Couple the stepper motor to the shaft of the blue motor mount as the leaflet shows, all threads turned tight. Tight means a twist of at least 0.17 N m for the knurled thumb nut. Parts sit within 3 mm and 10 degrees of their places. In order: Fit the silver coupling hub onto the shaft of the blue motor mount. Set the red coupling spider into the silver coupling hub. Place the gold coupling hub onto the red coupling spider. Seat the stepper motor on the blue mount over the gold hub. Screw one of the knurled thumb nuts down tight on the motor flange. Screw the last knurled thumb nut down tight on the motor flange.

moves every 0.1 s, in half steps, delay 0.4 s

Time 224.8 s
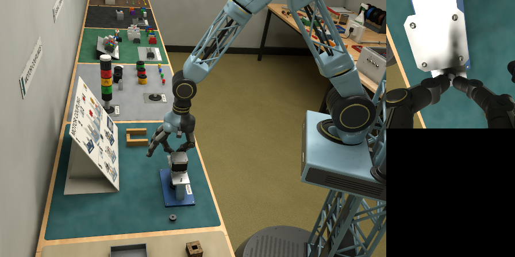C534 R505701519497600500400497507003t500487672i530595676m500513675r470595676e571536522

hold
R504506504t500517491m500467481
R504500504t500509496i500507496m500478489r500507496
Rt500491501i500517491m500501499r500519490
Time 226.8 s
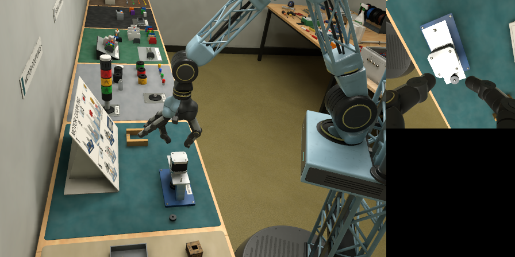C534 R506679503500600500403500523047t500464676i530625657m500534678r470624657e585527512

R502574402498498500500
R501574432e451544463
R499574458498498502500e454544473
R502574482e456542481
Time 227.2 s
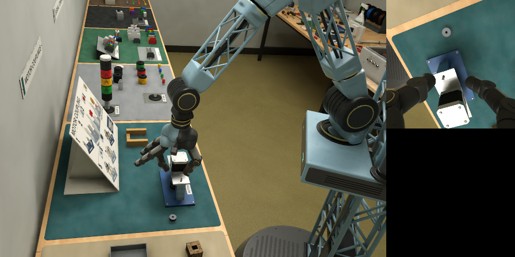C534 R506691477500600501402500521046t500464676i530625657m500534678r470624657e577532500

R502570494
R502562500
R500550502
R500534502500500500500
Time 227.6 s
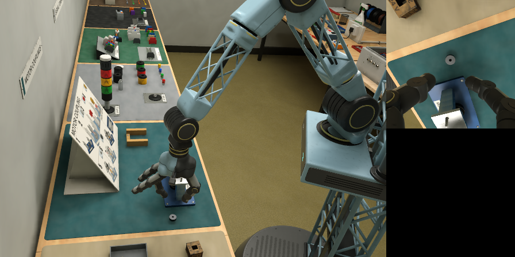C534 R506706464500600500402500520046t500464676i530625657m500534678r470624657e567541490

R500520502
R502510500
hold
hold
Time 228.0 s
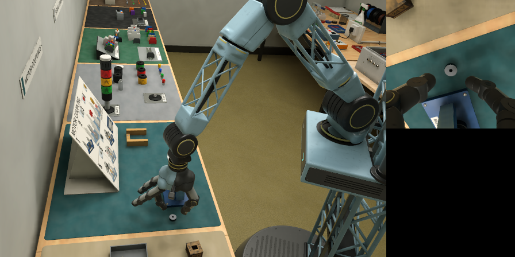C534 R507718463500600500402500520046t500464676i530625657m500534678r470624657e560549487

hold
R498500500t500503500m500497500
R498502496t500505500m500495500
R498506494
R498506492t500506499i500499501m500490498r500499501
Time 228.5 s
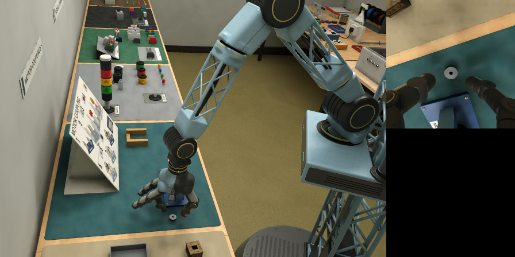C534 R507720463500600500402500520046t500464676i530625657m500534678r470624657e558551486

R498508496t500501500i500499500m500499500r500501500
R500508498t500505499i500499501m500493498r500500501
R502510500t500499501i500501499m500503501
R502512500i500504496r500499501
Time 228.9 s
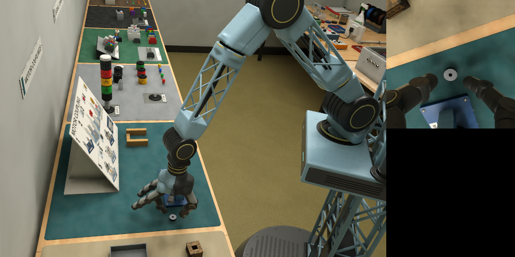C534 R506721463500600500402500520038t500468676i530625657m500529678r470624657e558551486

R500512500i500503497
R500512500t500499500
R500510500i500503497
R500510500
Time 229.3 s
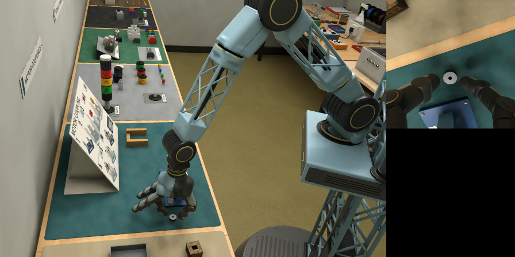C534 R506722462500600500402500520030t500471675i530622659m500525677r470625657e557553485

R500510500
R502510500
R502508500
R500500500
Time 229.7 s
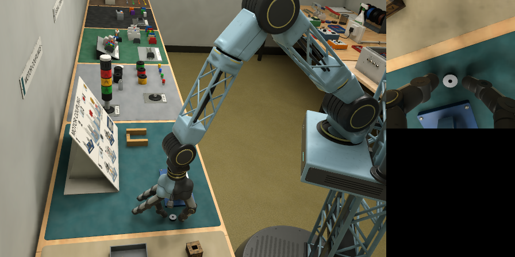C534 R506725462500600500402500520036t500469676i530622659m500528678r470625657e556554484

hold
hold
hold
hold
hold
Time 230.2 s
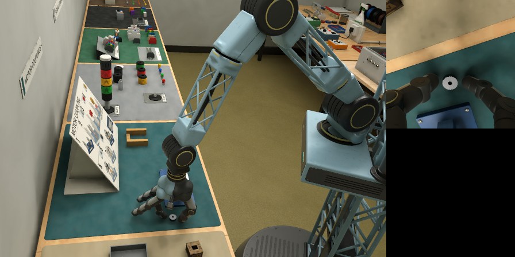C534 R506726462500600500402500520036t500469676i530622659m500528678r470625657e555555484

R502500502i500502498
R502502502t500504500m500496500
Rt500507500m500493500
Ri500503497m500494500
Rt500503499i500502498m500494499r500499501
Rt500507498i500499501m500489497r500495504
Rt500510497i500495504m500485495r500491507
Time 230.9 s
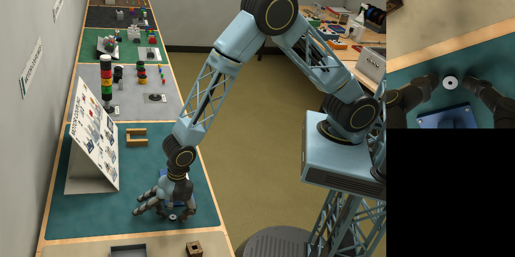C534 R506726462500600500402500520034t500471676i530621660m500528678r470625657e555555484

R500498500i500492506m500487496r500492507
R500490500i500492506r500492506
R500476500t500509497i500492506r500492506
R500452500i500492505r500492506
